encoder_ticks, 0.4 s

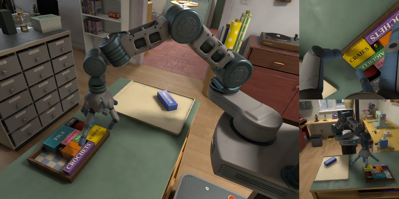R joints 35 -70 48 75 1 57 28, 593 177 81, 1 -1 -100, 100 10 1, 59, tips 0 -39 157, 123 0 139, 0 39 157, -124 0 138. Torso joints 587. Base. Camera 229 616 605, 29 -76 -58, -91 -41 8
2443,1256,2591,2904,2063,2692,2370,59,0,-39,157,123,0,139,0,39,157,-124,0,138,587,0,0,2048

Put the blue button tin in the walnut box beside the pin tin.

2651,1124,2497,3073,2058,2621,2161,60,0,-39,157,124,0,138,0,39,157,-124,0,138,587,0,0,2048
